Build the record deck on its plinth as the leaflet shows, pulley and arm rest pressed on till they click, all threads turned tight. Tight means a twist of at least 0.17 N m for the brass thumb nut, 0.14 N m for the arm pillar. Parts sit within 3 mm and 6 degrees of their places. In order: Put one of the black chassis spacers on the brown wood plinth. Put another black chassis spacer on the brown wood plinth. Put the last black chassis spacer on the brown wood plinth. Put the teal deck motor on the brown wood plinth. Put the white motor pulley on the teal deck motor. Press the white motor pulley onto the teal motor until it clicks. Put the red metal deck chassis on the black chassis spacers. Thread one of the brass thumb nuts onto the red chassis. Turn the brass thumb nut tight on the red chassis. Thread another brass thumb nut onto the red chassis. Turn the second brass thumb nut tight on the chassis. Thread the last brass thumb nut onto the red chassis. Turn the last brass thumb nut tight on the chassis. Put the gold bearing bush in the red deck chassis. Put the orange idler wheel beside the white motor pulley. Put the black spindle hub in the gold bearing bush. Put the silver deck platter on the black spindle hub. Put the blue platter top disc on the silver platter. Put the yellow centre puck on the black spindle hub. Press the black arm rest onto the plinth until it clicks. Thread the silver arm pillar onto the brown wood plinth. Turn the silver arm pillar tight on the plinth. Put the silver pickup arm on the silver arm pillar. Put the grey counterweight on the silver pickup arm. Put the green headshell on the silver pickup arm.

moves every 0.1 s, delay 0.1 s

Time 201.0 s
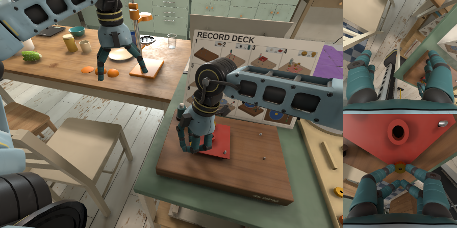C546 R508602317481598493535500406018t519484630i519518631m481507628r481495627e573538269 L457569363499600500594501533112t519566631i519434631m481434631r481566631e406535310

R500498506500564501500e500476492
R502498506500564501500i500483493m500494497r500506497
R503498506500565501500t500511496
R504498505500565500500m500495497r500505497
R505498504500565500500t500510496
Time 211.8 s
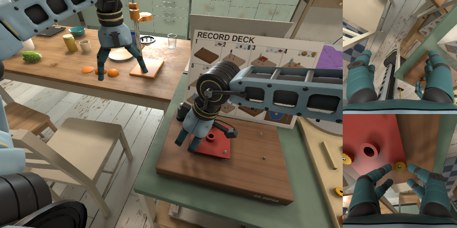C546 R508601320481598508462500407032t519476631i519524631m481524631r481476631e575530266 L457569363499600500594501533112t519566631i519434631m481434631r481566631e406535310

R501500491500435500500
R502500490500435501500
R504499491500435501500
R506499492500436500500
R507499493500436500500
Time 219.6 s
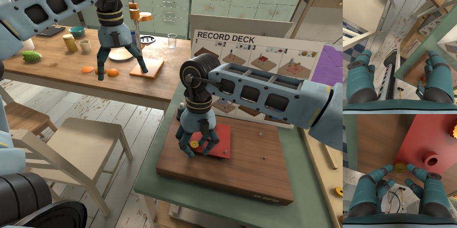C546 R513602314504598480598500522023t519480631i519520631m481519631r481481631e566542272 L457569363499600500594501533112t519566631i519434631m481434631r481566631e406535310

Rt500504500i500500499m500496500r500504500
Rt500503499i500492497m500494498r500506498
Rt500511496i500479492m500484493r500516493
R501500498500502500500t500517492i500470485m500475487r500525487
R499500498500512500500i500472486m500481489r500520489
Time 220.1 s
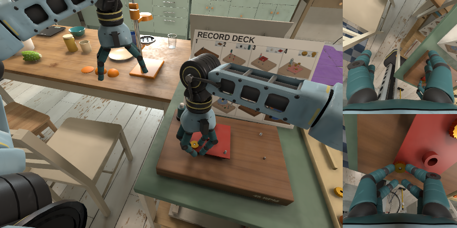C546 R513602314504598480598500522019t519483631i519518631m481511629r481489629e566542272 L457569363499600500594501533112t519566631i519434631m481434631r481566631e406535310

R497500498500526500500t500517493i500473487m500486493r500514493
R495499499500541500500t500515494i500474489m500488494r500512494
R494499500500552500500i500475489
R494499501500558500500t500514495m500489495r500511495e511493496
R494499502500560500500i500476490m500490495r500510495e513493495
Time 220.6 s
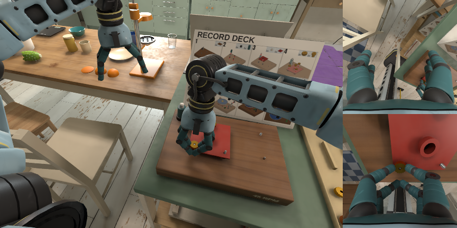C546 R511602315494598480595500468017t519484630i519517631m481505627r481494627e568542272 L457569363499600500594501533112t519566631i519434631m481434631r481566631e406535310

R494499504500560500500t500513495i500477490e512490494
R495499505500560500500m500491495r500509495e511490494
R496499505501560500500i500478491m500492496r500508496
R498499506500560500500t500512495i500479491
R499499506500559501500t500512496
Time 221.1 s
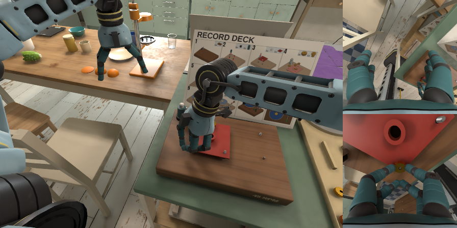C546 R508602318481598494529500404018t519484630i519517631m481506627r481494627e574538269 L457569363499600500594501533112t519566631i519434631m481434631r481566631e406535310

R500499506500559501500i500479492
R502499506500560500500m500493497r500507497
R503499506500559500500i500480492
R503499505500552500500
R503499503501542500500
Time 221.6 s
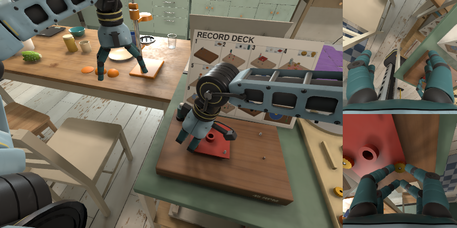C546 R509602321483598512441500420018t518483631i519517631m481506627r481494627e574529266 L457569363499600500594501533112t519566631i519434631m481434631r481566631e406535310

R502500502500526500500t500512496i500482493m500494497r500506497
R501500501500512500500
Rt501511496m500495498r500505498
Ri500483494
hold
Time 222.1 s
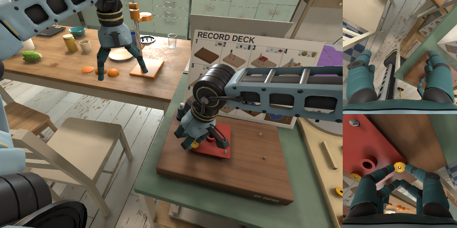C546 R510602322488598517419500441018t518483631i519517631m481506628r481494628e572525265 L457570363499600500594501533112t519566631i519434631m481434631r481566631e406535310

Rt500507498i500488496m500499500r500501500
Rt500506498i499489496m500501500r500499500
R502499498500504500500t500508497i499487495m500499499r500501499
R502499499500512500500t500509497i499486495m500497499r500503499
R503500499500521500500m500498499r500502499
R504500499500530500500t501510496i499483494m500495498r500505498
R505499498500532500500t501511496i499483493m500494497r500506497
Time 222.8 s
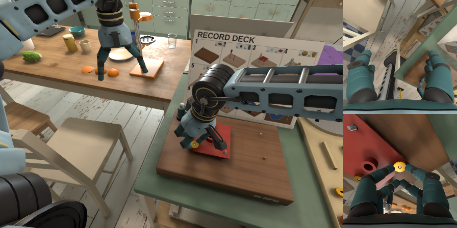C546 R510602323490598518412500452018t518483631i519517631m481507628r481493628e571523265 L457569363499600500594501533112t519566631i519434631m481434631r481566631e406535310

R505499498500530500500i499482493
R503499499501521500500t500510496i499485494m500496498r500504498
R502499499501512500500i499485494
Rt500511496i499484494m500495498r500505498
Rt501513496i499482493m500493497r500507497
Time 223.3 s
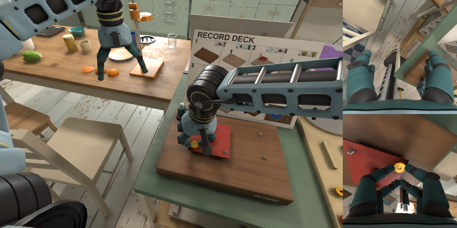C546 R512602323497598521401500488018t518483631i519517631m481506628r481494628e566519264 L457569363499600500594501533112t519566631i519434631m481434631r481566631e406535310

Rt501513495i499481492m500492496r500508496
Ri499481492
Rt500506498i499490497m500496498r500504498
Rt499500500i500500501m500501500r500499500
Rt500498500i500502500m500502500r500498500
Rt500496500i500504500m500504501r500496501
Rt501493500i500506499m500511501r500489501
Ri500506499m500513502r500488502
Rt501498500i500503499m500512502r500489502
Ri500501500r500493502
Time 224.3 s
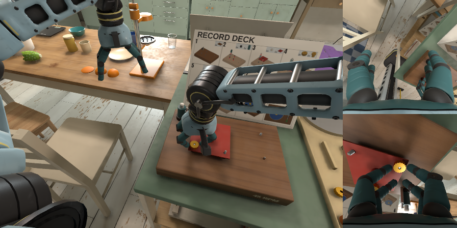C546 R512602323497598521401500489031t518476631i519523631m481515629r481485629e566519264 L457569363499600500594501533112t519566631i519434631m481434631r481566631e406535310

Rm500505501r500495501
Rm500503501r500497501
hold
hold
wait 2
R499499499500492500500
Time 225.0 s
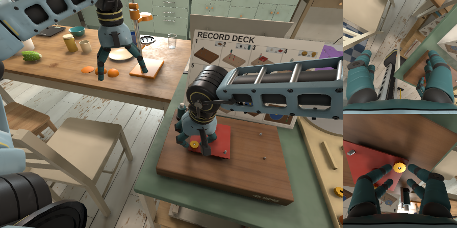C546 R512602323497598521401500489032t519476631i519524631m481524631r481477631e566519264 L457569363499600500594501533112t519566631i519434631m481434631r481566631e406535310

R497498498500478500500
R496498497500461500500
R495498495500446500500
R494498494500437500500
R495498493500432500500
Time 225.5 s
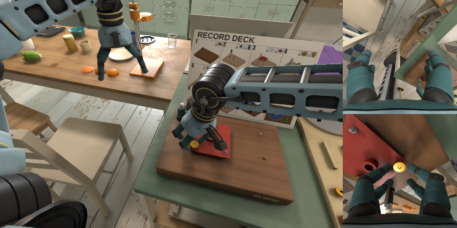C546 R510602322488598517419500441032t519476631i519524631m481524631r481477631e571523265 L457569363499600500594501533112t519566631i519434631m481434631r481566631e406535310

R496499492500431500500
R497500490500431500500
R499500490500431500500e498521507
R501500490500431501500
R503499490500431501500
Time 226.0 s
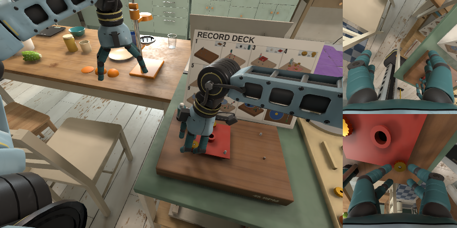C546 R508601318480598499504500400032t519476631i519524631m481524631r481477631e575535268 L457569363499600500594501533112t519566631i519434631m481434631r481566631e406535310

R504500490500431501500
R506500492501431500500
R507501494501431500500
R508502495501436500500
R507502496500446500500
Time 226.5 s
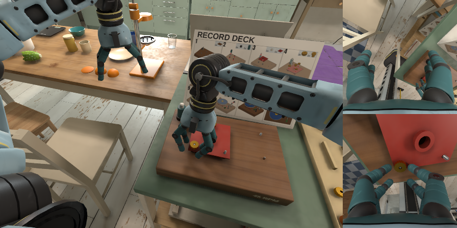C546 R510602315491598481590500457032t519476631i519524631m481524631r481477631e570541271 L457569363499600500594501533112t519566631i519434631m481434631r481566631e406535310

R506501497500462500500
R504500499500480500500
hold
hold
hold
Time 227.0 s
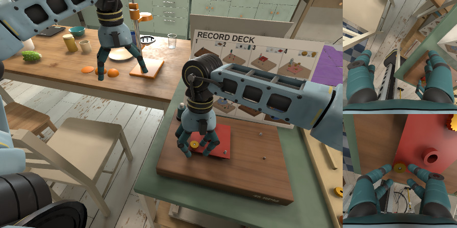C546 R513602314502598479599500511032t519476631i519524631m481524631r481477631e567543272 L457569363499600500594501533112t519566631i519434631m481434631r481566631e406535310

R500500498t500505500i500495500m500495500r500505500
hold
Rt500505500i500495500m500495500r500505500
Rt500505500i500495500m500495500r500505500
Rt500505500i500495500m500495500r500504500
Rt500504499i500493498m500494498r500506498
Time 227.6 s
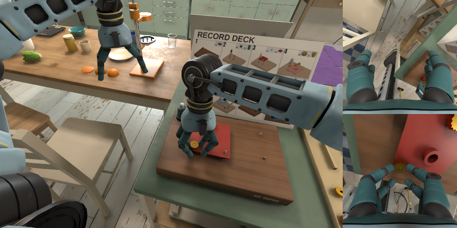C546 R513602314502598479599500510021t519482631i519519631m481517631r481483631e567543272 L457569363499600500594501533112t519566631i519434631m481434631r481566631e406535310

Rt500511495i500481492m500484493r500516493
Rt500517492i500472486m500477488r500524488
R501499499500501500500t500515493i500475488m500483491r500517491
R499499499500511500500t500516494i500475489m500488494r500512494
R497499499500524500500t500515494i500476489m500489495r500511495
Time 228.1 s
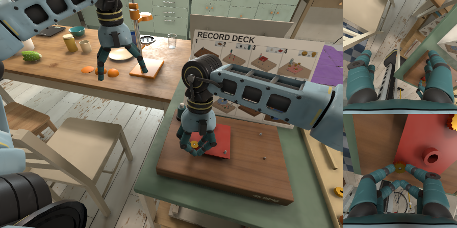C546 R513602314502598479600500509017t519484630i519517631m481506626r481495627e567543272 L457569363499600500594501533112t519566631i519434631m481434631r481566631e406535310

R496499499501539500500i500476490
R495499500501548500500t500515494i500477490m500490495r500510495e510496497
R495499500500547500500t501514494m500491495e510494496
R496499501500539500500t501514495i500478491m500491496r500509496
R497499499500525501500i500479491
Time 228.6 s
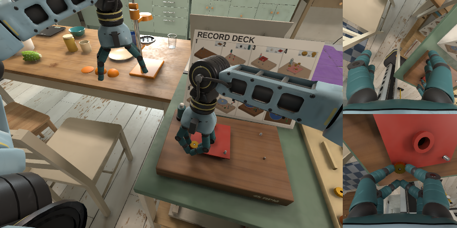C546 R511602315490598482587500450018t518484630i519517631m481506627r481495627e570542271 L457570363499600500594501533112t519566631i519434631m481434631r481566631e406535310

hold
Rt500513495m500492496r500508496
R498499496t500512495i499480492
Rt500512496m500493497r500507497
R499499497499501500500i499481493m500494497
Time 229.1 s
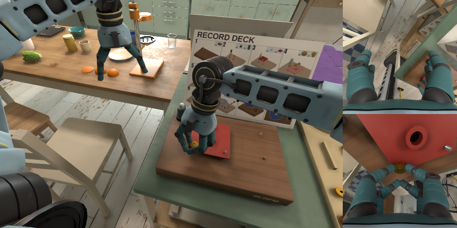C546 R510602315487598484578500437018t518484630i519517631m481506627r481494627e572541270 L457569363499600500594501533112t519566631i519434631m481434631r481566631e405535310

R498499498499507500500i499481493r500506497
R497500499500515500500t500511496i499482493
R497500500500525500500i499482493
R497499500500531500500i499483493m500495497r500505497
R497499501500531500500t500510497m500496498r500505498
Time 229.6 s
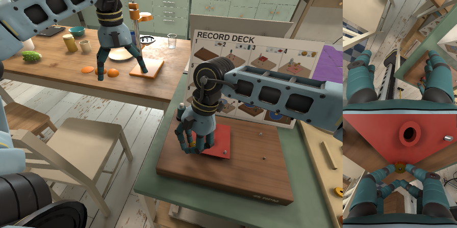C546 R509602316484598487562500421018t518484631i519518631m481506627r481494628e572540270 L457569363499600500594501533112t519566631i519434631m481434631r481566631e406535310

R498499501500526500500i499483494r500504498
R499500500500516500500i499483493m500495498r500505498
R501500500
Rt501510496i499484494m500496498r500504498
Ri499485494
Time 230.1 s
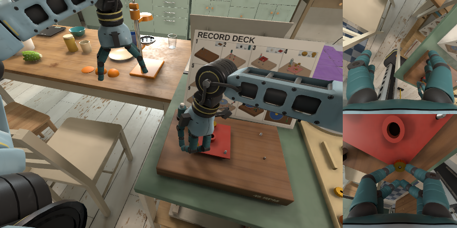C546 R508602317481598492536499407018t518483631i519517631m481507627r481494628e575538269 L457569363500600500594501533112t519566631i519434631m481434631r481566631e406535310

Rt501509497i499485495m500497499r500503499
Rt501507498i499489496m500498499r500502499
Rt500502500i500496499m500499500r500501500
Rt500499500i500501500m500501500r500499500
Rt500497500i500503500m500503500r500497500
Rt500495500i500505500m500505500r500495500
Rt500490500i500510500m500514502r500485502
Rt501490500i500507500m500515503r500485503
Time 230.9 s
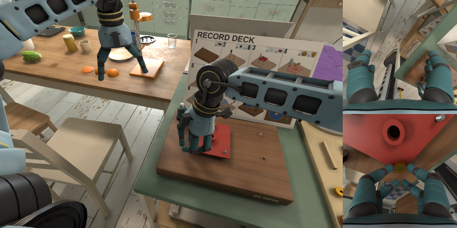C546 R508603317481598492536499407027t518479631i519522631m481511628r481490628e574539269 L457569363499600500594501533112t519566631i519434631m481434631r481566631e406535310

Rt501491499i500503499m500513502r500487502
Rm500508501r500492501
Rt500501500i500499500m500504501
Rt500504501
hold
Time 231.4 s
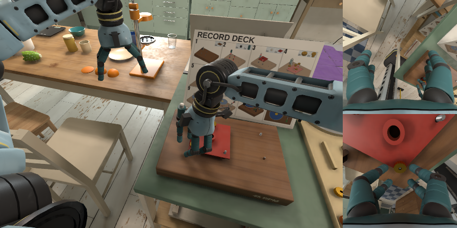C546 R508603317481598492536499407040t519470631i519527631m481526631r481475630e574538269 L457569363499600500594501533112t519566631i519434631m481434631r481566631e406535310

R500497499
R500488498t500502500
R502479498501501500500
R509479496501502499500
R518484493501505497500
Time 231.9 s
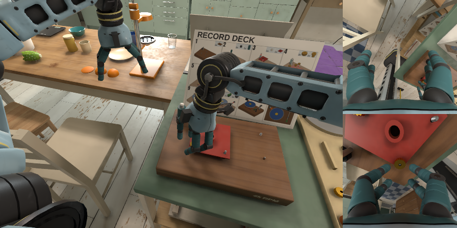C546 R509598317481598493536500407037t519473632i519526631m481526631r481474631e575537269 L457570363499600500594501533112t519566631i519434631m481434631r481566631e406535310

R536490487502510493500
R552495483503515488500
R566500479503519485500e532477472
R574504478502521483500
R577507478501522482500
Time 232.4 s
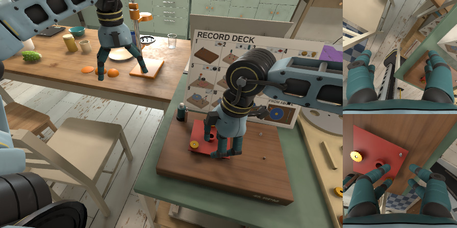C546 R529595311495600500516501401037t519474632i519526631m481526631r481474631e586529261 L457569363499600500594501533112t519566631i519434631m481434631r481566631e406535310

R578509478499522481500
R578511478498522481500
R578512479497521482500
R578512479496520483500e517498479
R579512478496518484500e516500480
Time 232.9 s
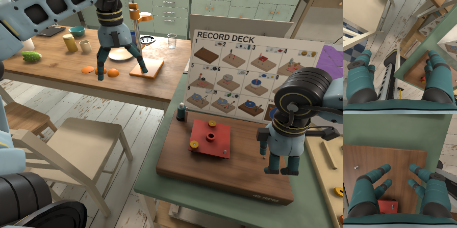C546 R565600303522598496482500402037t519474632i519526631m481526631r481474631e598524248 L457569363500600500594501533112t519566631i519434631m481434631r481566631e406535310

R579510478496516486500
R579509478496513488500e523513476
R576509479497511491500e525521475
R571511481497508493500e524525475
R556514484498505495500e517521481
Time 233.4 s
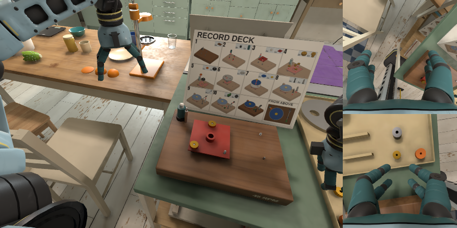C546 R600604294536592485461500408037t519474632i519526631m481526631r481474631e608528237 L457570363500600500594501533112t519566631i519434631m481434631r481566631e405535310

R540514488e512518486
R522510492e507512492
hold
hold
hold
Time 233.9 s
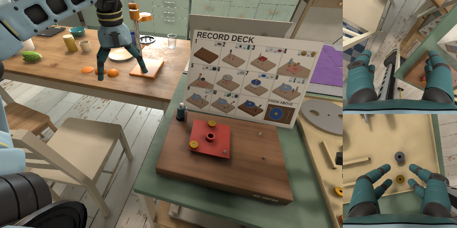C546 R614609290538591482458500409037t519474632i519526631m481526631r481474631e613535230 L457569363499600500594501533112t519566631i519434631m481434631r481566631e405535310

R500508499
R500516499
R500520499
R500517499e501510504
R500511499e501509503
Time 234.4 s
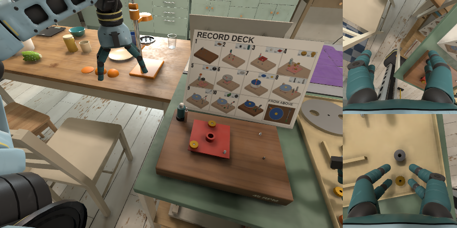C546 R614614290539591482458500409037t519474632i519526631m481526631r481474631e614537231 L457569363499600500594501533112t519566631i519434631m481434631r481566631e405535310

hold
hold
hold
Rt500506500i500495500m500495500r500505501
Rr500509501
Rt500506500i500495500m500495500r500504501
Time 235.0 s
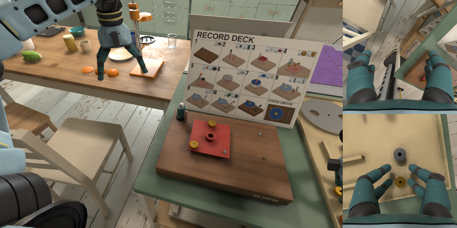C546 R614616291539591482458500409032t519477632i519524631m481524631r481476631e614539232 L457569363499600500594501533112t519566631i519434631m481434631r481566631e405535310

Rt500506500i500495500m500495500r500505500
Ri500495500m500495500
Rt500504499i500495499m500496499r500506498
R500498498t500506497i500491497m500490497r500512496
R500489498t500499500i500499500m500497500r500502500
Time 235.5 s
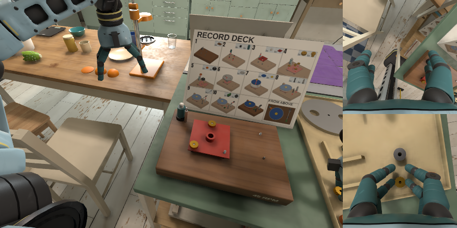C546 R614616291539591482458500409017t519484631i519517631m481519631r481482631e614539231 L457569363499600500594501533112t519566631i519434631m481434631r481566631e405535310

R500479499t500498501m500497500r500501500
R500471499m500496500r500501500
R500471499
R500479499m500495499r500503499
hold
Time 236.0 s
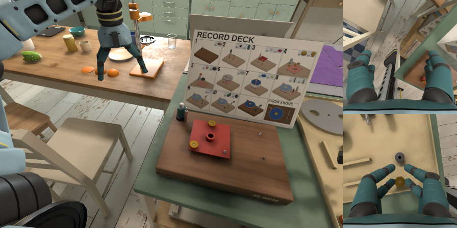C546 R614606291538591483458500409017t519483631i519516631m481519632r481482632e614536229 L457569363499600500594501533112t519566631i519434631m481434631r481566631e405535310

Rr500504499
Rm500495498
hold
R498499499500499500500m500494498r500505499
R494498500500494500500
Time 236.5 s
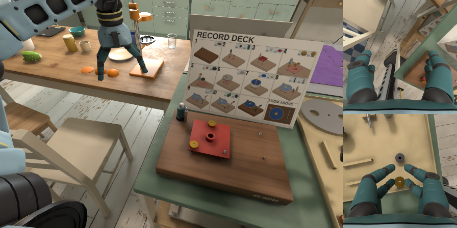C546 R614605290539591482458500409017t519483631i519516631m481518631r481481632e614535229 L457569363499600500594501533112t519566631i519434631m481434631r481566631e405535310

R488496503500485500500r500506498
R477495506500469500500
R468494508500453500500m500494498r500507498
R462493510500443500500e503494486
R461493510500438501500r500507498e504496482
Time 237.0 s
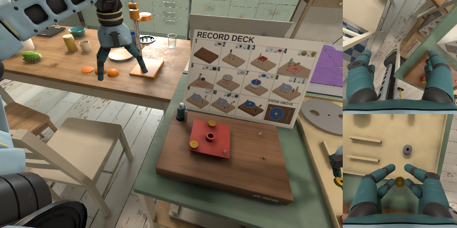C546 R607603293542590496492500400017t519483631i519517631m481518631r481482632e614534227 L457569363499600500594501533112t519566631i519434631m481434631r481566631e405535310

R461493510500436501500m500493498e505499480
R463492510500436501500e506503477
R465492510500436501500r500508498e506506478
R466493510500436501500e506508479
R467493511501435501500m500493497e505508483
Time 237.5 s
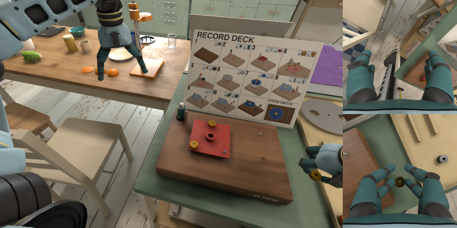C546 R588600299523591535585499447017t519483631i519517631m481518631r481482632e616534219 L457569363499600500594501533112t519566631i519434631m481434631r481566631e406535310

R467493511501435501500m500492497r500508497
R467494512501435501500
R465494513501436501500r500509497
R459493517501436502500
R452490520500436502500m500491497e490502545
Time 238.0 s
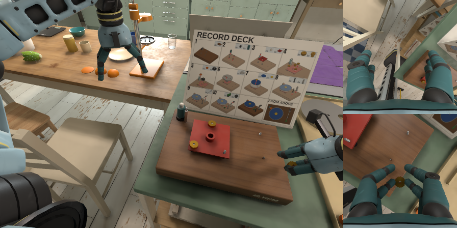C546 R571597305483591537590499544017t519483631i519517631m481518631r481482631e618537217 L457569363499600500594501533112t519566631i519434631m481434631r481566631e405535311

R441487524500439501500e481500560
R432483526500443502500r500509497e470499570
R428482526501454502500e463499568
R432484524501466502500m500490497e460499559
R445491519501481501500r500510497
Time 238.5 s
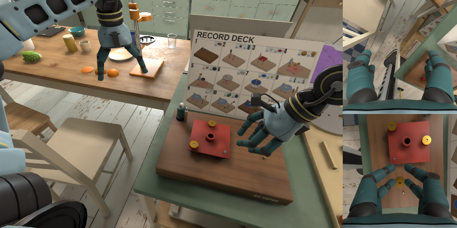C546 R543591315460591510524500597017t519483631i519517631m481518631r481482631e608536242 L457569363499600500594501533112t519566631i519434631m481434631r481566631e406535310

R461498513
R479501506
hold
Rm500489497
Rr500510496
